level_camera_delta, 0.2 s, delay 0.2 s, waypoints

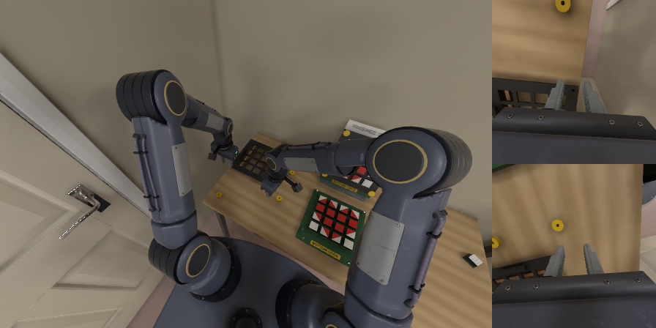R 106 637 335, 1 100 0, -64 1 -77, 31. L -89 638 483, 0 100 0, -87 0 49, 31. Base. Camera 1546, 0 80 60, 100 0 0

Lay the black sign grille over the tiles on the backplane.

R519502566500561500500 L527503548499500500500 B500500500
